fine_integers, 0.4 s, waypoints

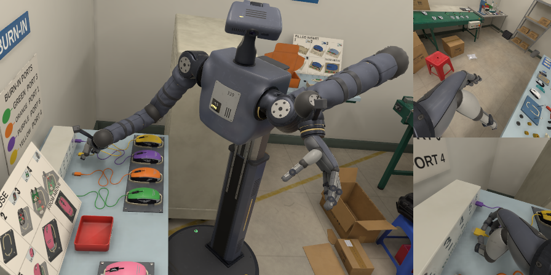R 443 -447 33, 35 -29 -89, -62 -78 1, 5, tips 18 32 107, 18 60 109, 6 45 62, -10 43 55, -22 42 50. L 338 487 465, 74 11 -66, 35 -90 24, 96, tips 15 12 123, 21 -106 124, 4 -106 125, -13 -107 122, -28 -104 102. Base. Camera 1020 749 991, -63 -56 -53, -72 68 14
44274,-44666,3279,27469,-9552,6566,546,1842,3206,10681,1797,5953,10877,638,4550,6220,-1029,4305,5540,-2186,4177,5049,33848,48698,46545,27219,6634,12570,9600,1502,1196,12309,2112,-10564,12424,397,-10617,12530,-1256,-10692,12153,-2815,-10436,10223,0,0,0

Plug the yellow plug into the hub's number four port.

45281,-45626,3337,27527,-9438,6581,0,1892,3918,10365,1938,5061,10380,640,4509,6208,-1051,4268,5549,-2143,4173,5046,33848,48681,46551,27227,6630,12569,9600,1500,1195,12310,2112,-10562,12425,397,-10616,12531,-1257,-10692,12153,-2816,-10435,10223,5,0,2
